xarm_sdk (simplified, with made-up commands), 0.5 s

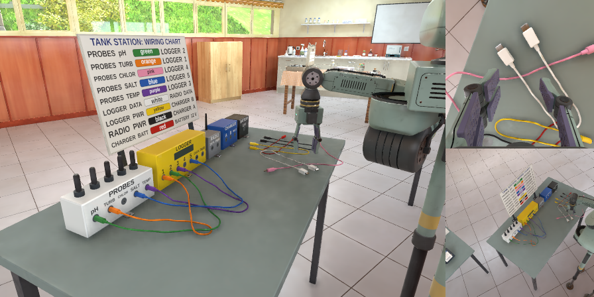R 484 -286 75, 0 0 -100, 88 47 0, 56. Base. Camera 275 750 436, 44 -83 -34, -89 -47 0
arm.set_servo_cartesian([484.2, -285.8, 75.0, -179.9, -0.1, 118.1])
arm.set_gripper_position(394)
base.move(0.0, 0.0, 0.0)

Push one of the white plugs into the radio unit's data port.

arm.set_servo_cartesian([483.4, -236.0, 62.8, -179.9, -0.2, 146.7])
